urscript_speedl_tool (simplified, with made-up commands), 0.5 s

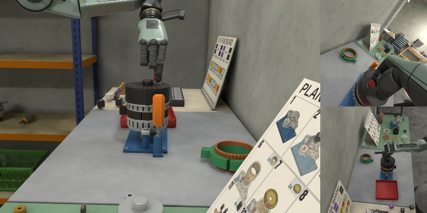R -5 128 878, 1 100 0, 3 0 -100, 11, tips 19 35 149, 21 78 150, 8 52 89, -13 48 79. Base. Camera 323, 0 25 97, 100 -2 0

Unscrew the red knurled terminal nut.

speedl(in_tool([0.001, 0.001, 0.001, 0.01, 0.00, -0.87]), a=5)
rq_move(255)
set_thumb([0.002, 0.029, -0.008])
set_index([0.004, -0.028, -0.008])
set_middle([0.000, 0.000, -0.009])
set_ring([0.000, 0.000, -0.008])
set_base([0.000, 0.000, 0.000])
